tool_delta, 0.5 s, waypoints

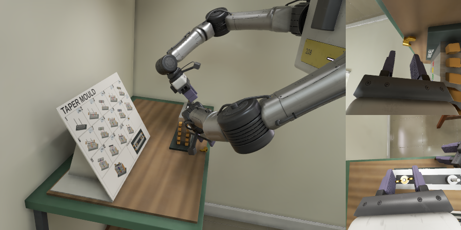R 114 359 1099, 70 71 -4, -5 0 -100, 41. L 176 480 939, 40 77 50, -78 0 62, 38. Base. Camera 542, 3 38 92, 100 -8 0

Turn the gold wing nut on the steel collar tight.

R499500499482500519489 L500500500 B500500500
